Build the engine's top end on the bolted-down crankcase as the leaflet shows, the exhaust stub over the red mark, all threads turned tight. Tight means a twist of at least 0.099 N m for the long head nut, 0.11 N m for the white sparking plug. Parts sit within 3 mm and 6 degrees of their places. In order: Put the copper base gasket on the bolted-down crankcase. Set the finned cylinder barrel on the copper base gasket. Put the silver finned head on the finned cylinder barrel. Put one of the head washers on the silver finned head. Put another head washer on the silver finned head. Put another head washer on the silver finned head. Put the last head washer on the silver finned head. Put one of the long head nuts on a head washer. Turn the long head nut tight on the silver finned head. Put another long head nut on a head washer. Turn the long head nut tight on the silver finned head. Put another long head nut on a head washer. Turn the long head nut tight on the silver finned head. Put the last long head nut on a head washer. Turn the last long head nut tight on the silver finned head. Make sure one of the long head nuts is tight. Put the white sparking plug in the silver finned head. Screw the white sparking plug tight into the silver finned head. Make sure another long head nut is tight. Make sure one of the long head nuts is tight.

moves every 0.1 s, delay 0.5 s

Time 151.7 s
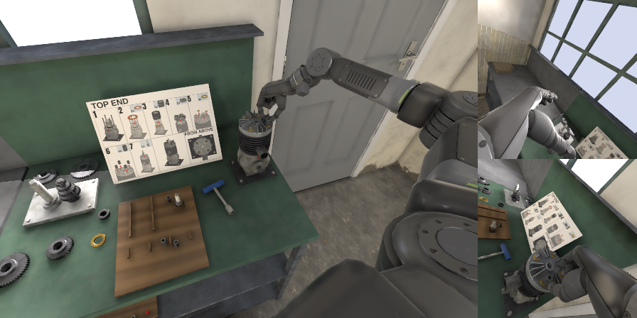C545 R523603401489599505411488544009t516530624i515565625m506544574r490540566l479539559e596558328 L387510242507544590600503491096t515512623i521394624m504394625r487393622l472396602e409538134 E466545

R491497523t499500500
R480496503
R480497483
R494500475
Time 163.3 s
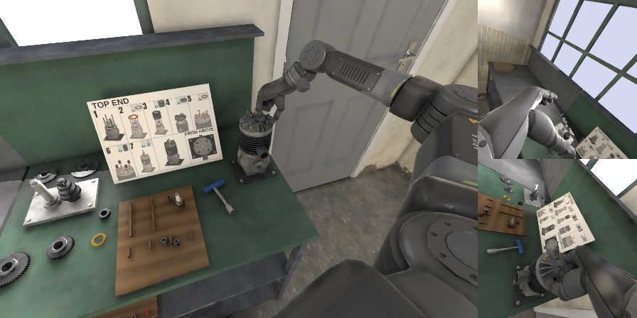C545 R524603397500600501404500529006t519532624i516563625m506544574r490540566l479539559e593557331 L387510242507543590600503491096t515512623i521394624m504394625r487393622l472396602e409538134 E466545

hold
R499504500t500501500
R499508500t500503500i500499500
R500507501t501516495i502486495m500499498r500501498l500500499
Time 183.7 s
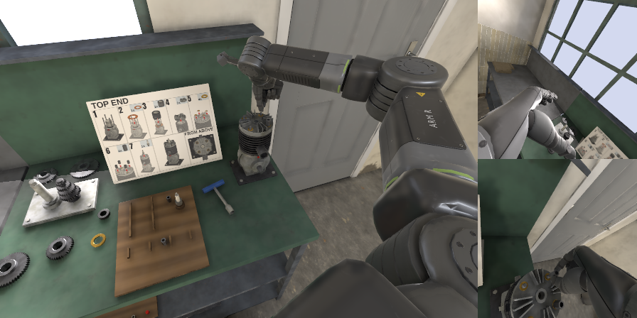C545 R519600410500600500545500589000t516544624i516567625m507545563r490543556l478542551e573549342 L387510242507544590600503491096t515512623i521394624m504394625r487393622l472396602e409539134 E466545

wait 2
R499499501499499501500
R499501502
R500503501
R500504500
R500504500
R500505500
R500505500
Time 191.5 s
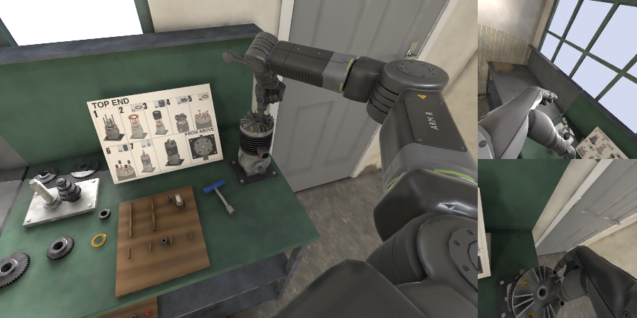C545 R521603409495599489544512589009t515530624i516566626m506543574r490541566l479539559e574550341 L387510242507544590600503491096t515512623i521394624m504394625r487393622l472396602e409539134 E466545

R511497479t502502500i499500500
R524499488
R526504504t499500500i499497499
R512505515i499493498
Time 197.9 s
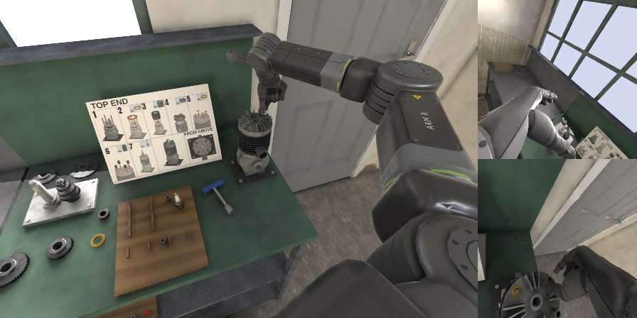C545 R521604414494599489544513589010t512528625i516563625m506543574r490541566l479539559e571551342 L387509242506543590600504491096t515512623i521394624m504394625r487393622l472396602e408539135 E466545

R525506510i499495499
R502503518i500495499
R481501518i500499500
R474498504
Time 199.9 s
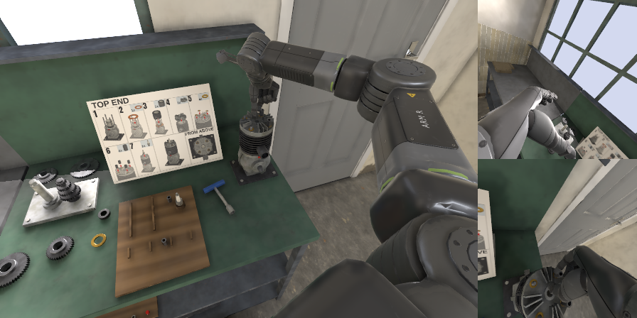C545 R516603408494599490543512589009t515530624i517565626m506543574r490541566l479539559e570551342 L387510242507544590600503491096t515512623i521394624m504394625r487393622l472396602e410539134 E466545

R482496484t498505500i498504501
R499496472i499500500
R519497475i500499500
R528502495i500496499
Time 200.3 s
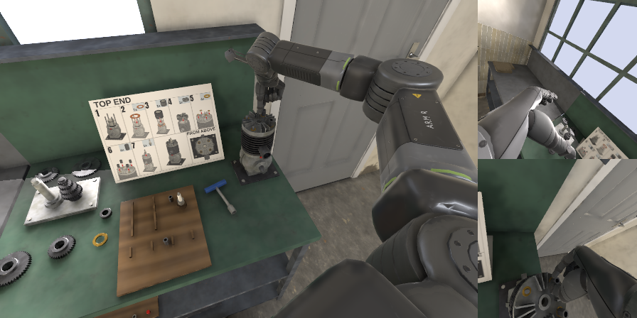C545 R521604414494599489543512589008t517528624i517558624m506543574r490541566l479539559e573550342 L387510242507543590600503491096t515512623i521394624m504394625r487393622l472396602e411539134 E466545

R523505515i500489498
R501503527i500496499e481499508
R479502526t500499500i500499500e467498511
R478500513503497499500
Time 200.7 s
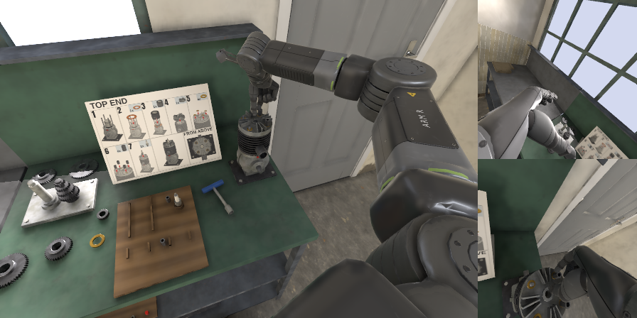C546 R517603409494599490544512589012t515530625i515571627m506543574r490541566l479539559e570550342 L387510242507544590600503491096t515512623i521394624m504394625r487393622l472396602e409538134 E466545

R487497498506493498500t510503500
R495495488508492498500t517505500
R497495485508492498500t519504500
R498496490506489498500t517505500
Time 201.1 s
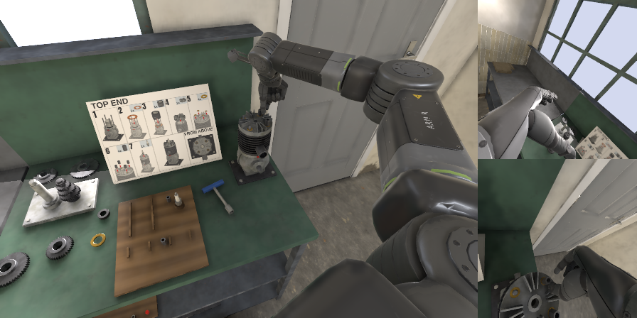C545 R521604415494599489544513589009t511529625i515563625m506543574r490541566l479539559e571551342 L387509242507543590600504491096t515512623i521394624m504394625r487393622l472396602e408539135 E466545

R500499496502486499500t506502500
R501500500500484500500t497499501
R501500500500484500500t494498501
R500499500500489500500t495499500
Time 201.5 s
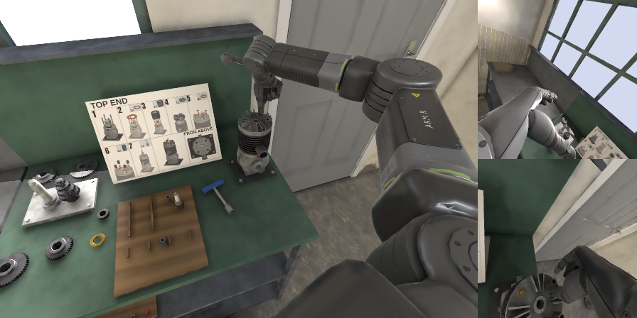C545 R519603413498600496536504593010t512528624i515563626m506543574r490541566l479539559e571550342 L387509242507544590600504491096t515512623i521394624m504394625r487393622l472396602e408538135 E466545

Rt497500500
hold
hold
R500504501t500503499i500497499
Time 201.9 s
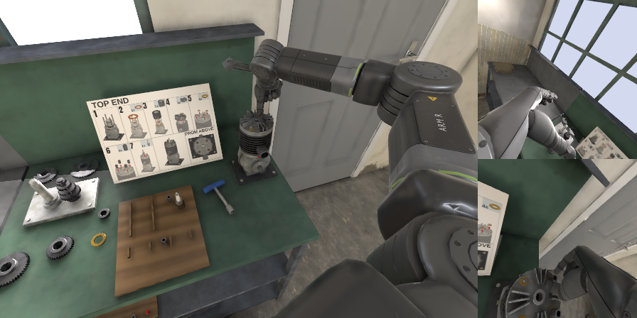C545 R519603412500600499517501598008t519531625i515563626m506543574r490541566l479539559e578551339 L387509242507544590600503491096t515512623i521394624m504394625r487393622l472396602e409538134 E466545

R500508501t501512496i502488496m500500498r500500498l500500499
R500507500t500505499i500496499m500501500r500499500l501500500
Rt501513496i502488496m500500498r500500498l500500499
Rt503525490i505476490m500500497r500500497l501500497
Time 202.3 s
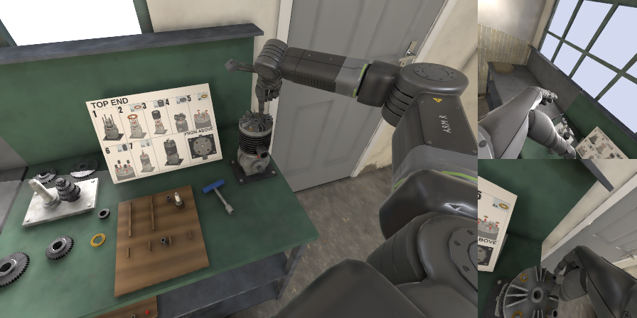C545 R519603411500600499510501599008t515530625i515563626m506543574r490541566l479539559e580551339 L387509242507544590600503491096t515512623i521394624m504394625r487393622l472396602e409538134 E466545

Rt504531485i506469484
Rt504527487i506472486m500500497r500500497
Rt505533482i507468481m500500497r500500497l500500498
Rt505535481i507466480m500500497l500500498
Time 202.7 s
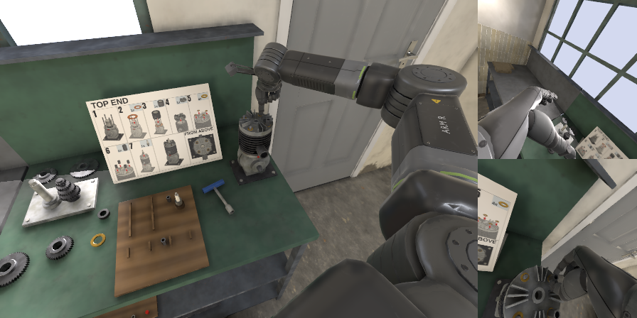C545 R519604412500600500511501599002t515535623i516559624m506543573r490540565l479539559e580552339 L387509242507544590600503491096t515512623i521394624m504394625r487393622l472396602e408538134 E466545

R500501501500504500500i507465479m500500497r500500497l500501498
R500501501500511500500m500500497l501501498
R499501501500517500500e488496506
R499501501500519500500t506535481m500500497r500501498l500501498
R500501500500520499500
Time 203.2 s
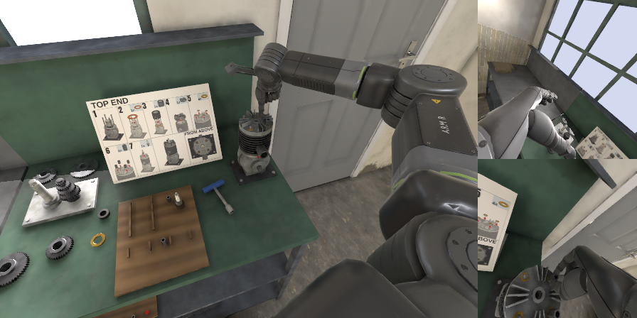C545 R519604412500600500511500599000t515537623i516558624m506544569r490540561l479539556e580552339 L387509242507544590600503491096t515512623i521394624m504394625r487393622l472396602e409538134 E466545

R500501500499520499500
R500501500499519500500t510535481m500501499r499501499l500501499
R501501500500519500500
R501501500500519500500
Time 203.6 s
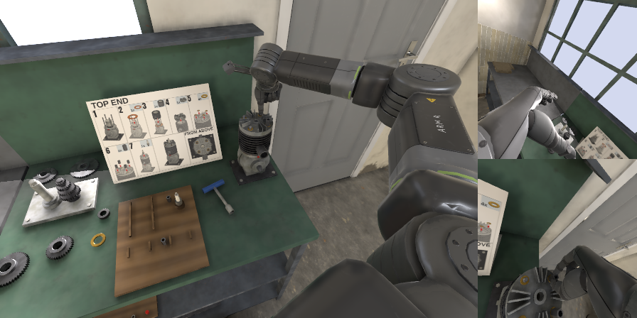C545 R519605412499600500524500597000t513537623i517558624m506544565r490540558l479540553e577551340 L387509242507544590600503491096t515512623i521394624m504394625r487393622l472396602e409538134 E466545

R501501499499519499500t514535480i506467479r500502499
R501501499499516499500
hold
Rt518535480i506468481
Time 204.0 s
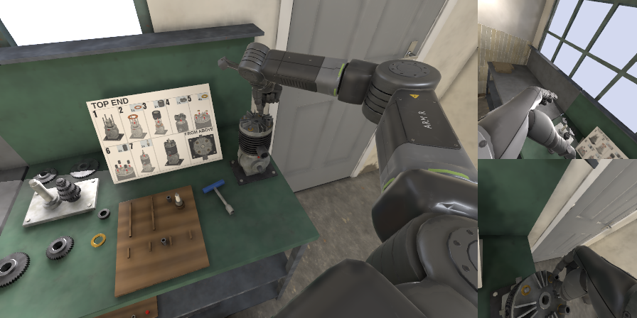C545 R519605412499600500549500587000t510538622i517557624m506544563r490541557l479541551e571551342 L387510242507544590600503491096t515512623i521394624m504394625r487393622l472396602e409539134 E466545

hold
hold
R501499499500500500500t520535480
hold
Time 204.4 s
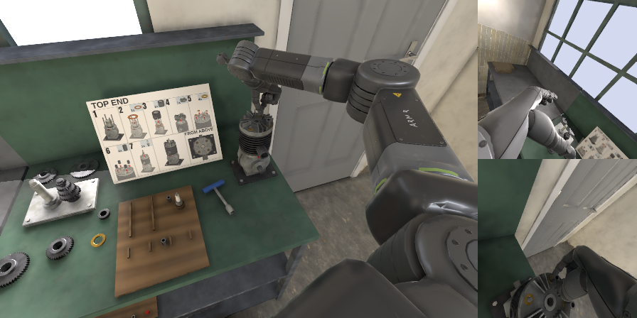C545 R519605412500600500569500572000t507538622i518556624m506545563r490543556l478542551e564551344 L387510242507544590600503491096t515512623i521394624m504394625r487393622l472396602e409539134 E466545

hold
Rt521536479i506469481
R500499500500500500500
hold
Rt522536478
hold
Rt516527487i504477488
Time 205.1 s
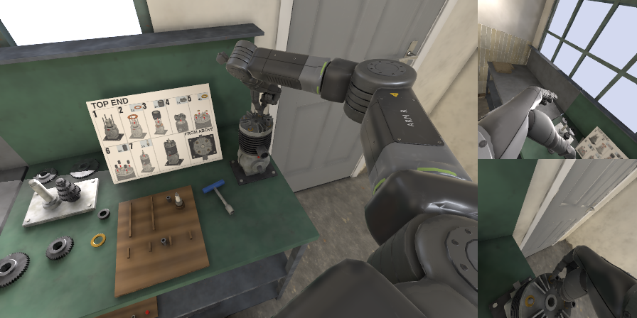C545 R519605412499600501570500571000t507538622i517556624m506545563r490543556l478542551e564552344 L387510242507544590600503491096t515512623i521394624m504394625r487393622l472396602e409539134 E466545

Rt505509498i501493498
Rt499500500i500501500
Rt500499500
Rt501499500i500502500
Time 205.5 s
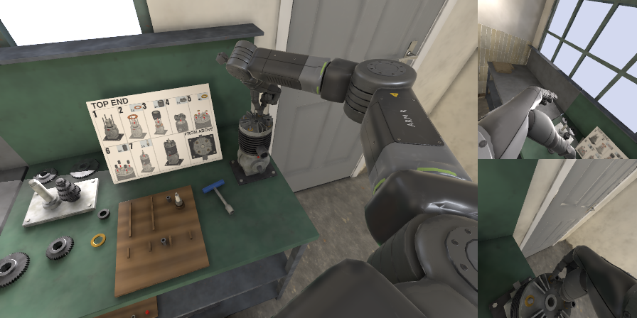C545 R519605412500600501570500572000t508537622i517556624m506545563r490543556l478542551e563552344 L387510242507544590600503491096t515512623i521394624m504394625r487393622l472396602e409539134 E466545

hold
hold
hold
R501486499499501500500t501498499i500501499
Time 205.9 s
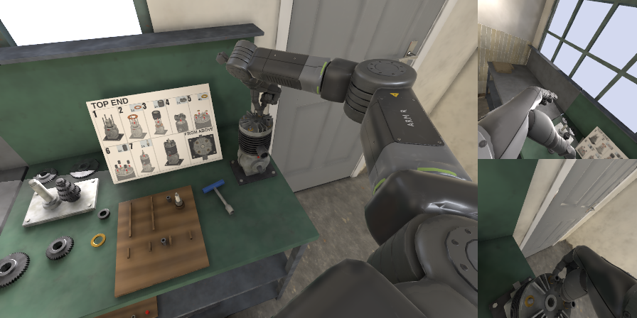C545 R519605412499600501570500571000t507536623i517557624m506545563r490543556l478542551e564552344 L387510242507544590600503491096t515512623i521394624m504394625r487393622l472396602e409539134 E466545

R501475499
R501478499
R500491499t503496501i499502501m500499505r500498504l500498504
Rt505497502i498502501m500498507l500499503
R500500501t505498502i498502501m500499508r500498507l501498506
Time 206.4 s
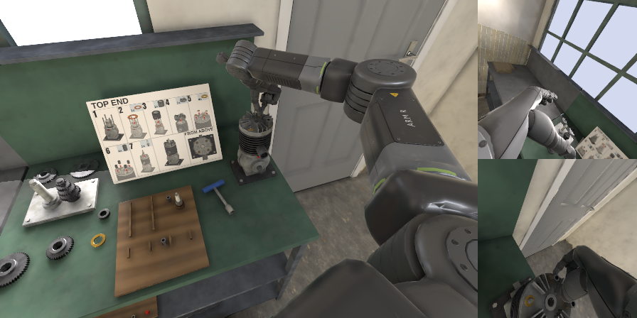C545 R519604412500600500570500571003t507534623i517560624m506545563r490543556l478542551e563552344 L387510242507544590600503491096t515512623i521394624m504394625r487393622l472396602e409539134 E466545

Rt504499502i499501501m500498504r500500504
Rm500500502r500500504l500500503
R498499498t501496500i499504500m500500502l500500502
R490497488500496500500r500500502l500500502
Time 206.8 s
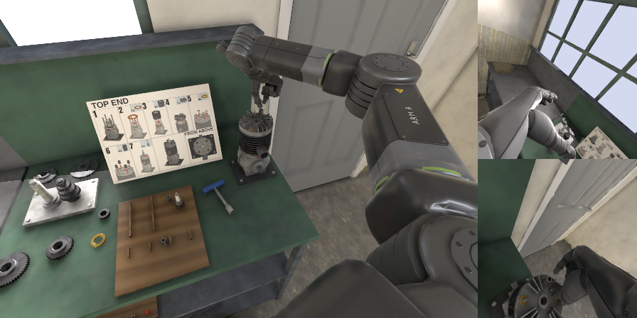C545 R519598411499600500571501571007t510531622i517562624m506544565r490542558l478540553e564549344 L387510242507544590600503491096t515512623i521394624m504394625r487393622l472396602e409539134 E466545

R480496476500491500500t501497500
R471498467500488500500m500501501r500499501
R466501461500487500500m500501501r500499501e502498499
R464505458500485500500m500501501e499498500
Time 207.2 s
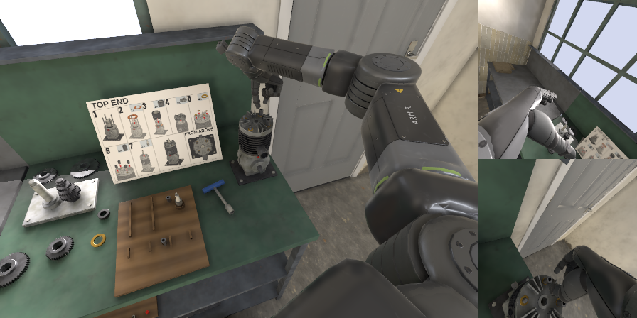C545 R519598411500600500571501571009t514529625i516564625m506542571r490541564l478539558e564549344 L387510242507544590600503491096t515512623i521394624m504394625r487393622l472396602e409539134 E466545

R464509458500485500500e496500501
R465514460499485500500
R466516461499485500500
R466519461499485500500
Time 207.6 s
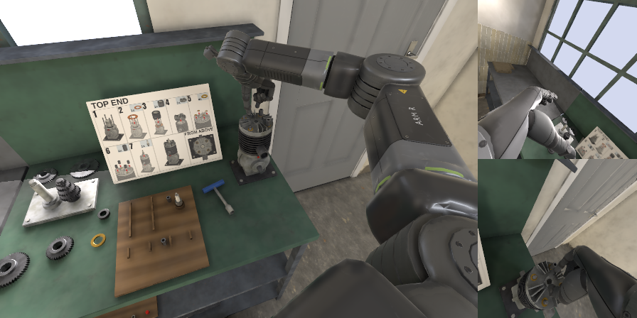C545 R510597401500600500561500579015t515526624i515568625m506543573r490541565l478539559e565549344 L387510242507544590600503491096t515512623i521394624m504394625r487393622l472396602e409539134 E466545

R467521461499486500500
R468524462499486500500e480509503
R468525463500485500500e479508503
R469526464500485501500e477511502
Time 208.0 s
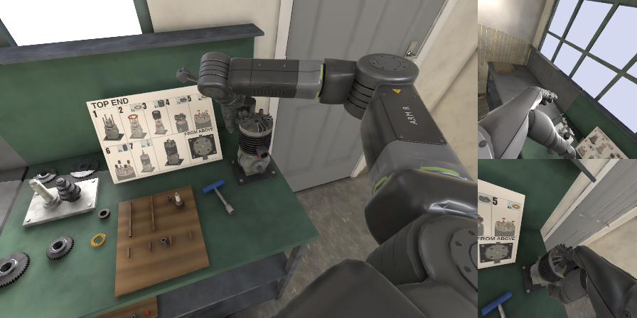C545 R495601384500600500543500590015t515525624i515568625m506543574r490540566l478539559e563549345 L387510242507544590600503491096t515512623i521394624m504394625r487393622l472396602e409539134 E466545

R470529464499485500500e475516501
R471529465500485500500e474515500
R470531465500485500500e472516499
R471531466500486501500e471518497
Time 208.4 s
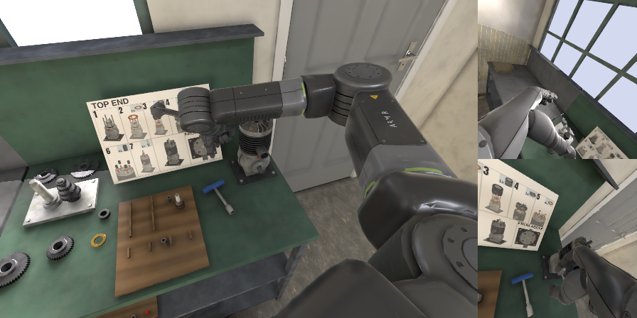C545 R482611367500600500523500597015t515525624i515568625m506543574r490540566l478539559e556554346 L387510242507544590600503491096t515512623i521394624m504394625r487393622l472396602e409539134 E466545

R471531467499486501500e473518496
R472533467500485500500e472520494
R472534467500485500500e470520492
R473534467500485501500
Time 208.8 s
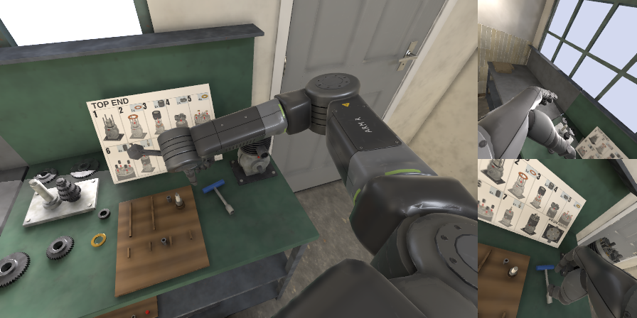C545 R469622352500600500501500600015t515525624i515568625m506543574r490540566l478539559e545559347 L387510242507544590600503491096t515512623i521394624m504394625r487393622l472396602e409539134 E466545

R474533469500486501500
R480528475500488500500
R485521482500491500500
R492510491
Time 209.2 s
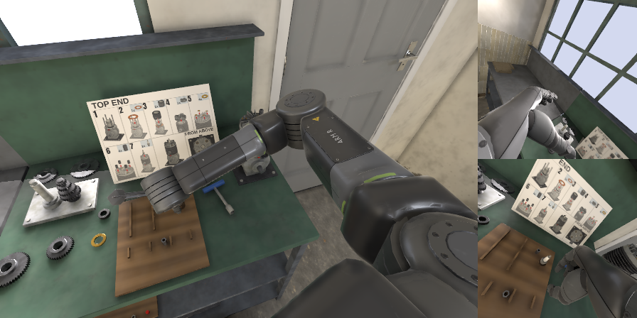C545 R457636338501600500481500598015t515525624i515568625m506543574r490540566l478539559e533567345 L387510242507544590600503491096t515512623i521394624m504394625r487393622l472396602e409539134 E466545

R498503497
hold
hold
hold
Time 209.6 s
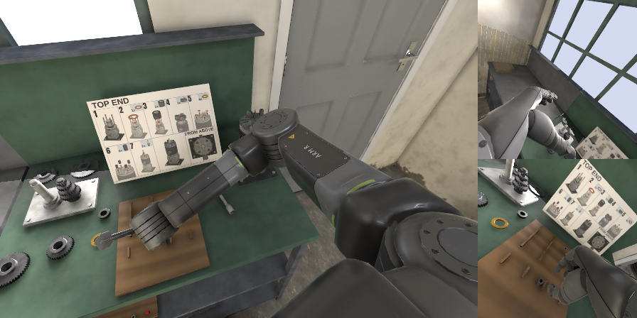C545 R447649326501600500463500593015t515525624i515568625m506543574r490540566l478539559e523575341 L387510242507544590600503491096t515512623i521394624m504394625r487393622l472396602e409538135 E466545

hold
hold
R501499502
hold
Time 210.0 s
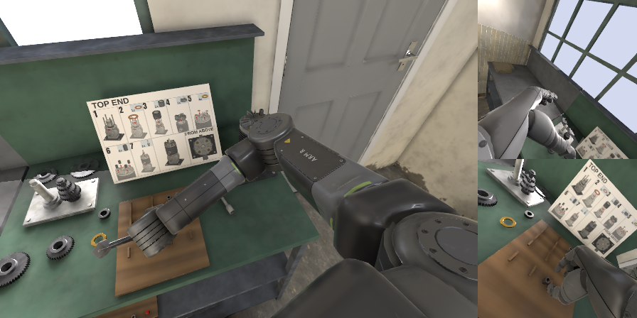C545 R446651324500600500461500592015t515525624i515568625m506543574r490540566l478539559e521577340 L387510242507544590600503491096t515512623i521394624m504394625r487393622l472396602e409538135 E466545

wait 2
R501508501e498501499
R501516501500499500500
R501518500
R501515500
R501512500
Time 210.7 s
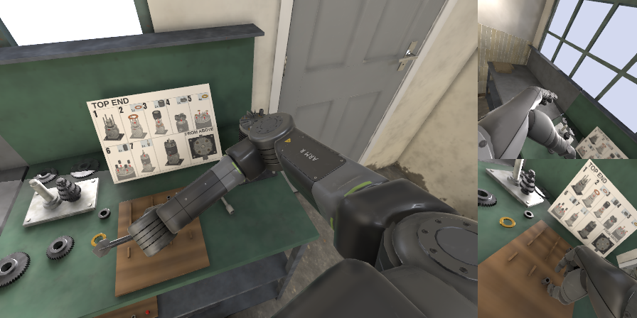C545 R446650325500600500461500592015t515525624i515568625m506543574r490540566l478539559e521577340 L387510242507543590600503491096t515512623i521394624m504394625r487393622l472396602e409538135 E466545

R501509500499500501500
R500505500
R500502501500500500500
hold
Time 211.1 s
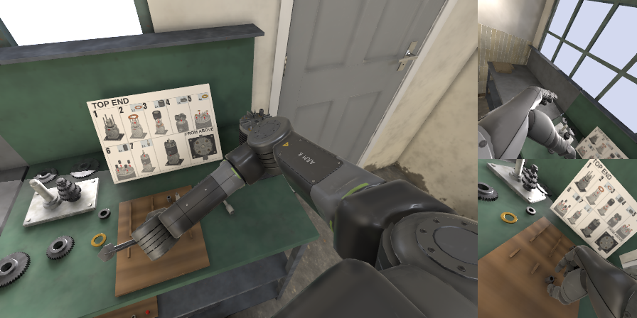C545 R446656325500600500460500592015t515525624i515568625m506543574r490540566l478539559e520579339 L387510242507544590600503491096t515512623i521394624m504394625r487393622l472396602e409539135 E466545

R501499501
hold
Rt500505500i500496500
hold
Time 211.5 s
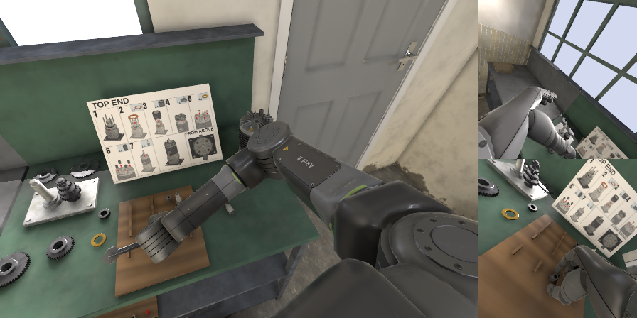C545 R446659325500600499460500592015t515525624i515568625m506543574r490540566l478539559e521582338 L387510242507544590600503491096t515512623i521394624m504394625r487393622l472396602e409538135 E466545

Rt500505500
Rt500504500i501496500
Rt500504500
Rt499504500i500496500
Rt500504500i500496500
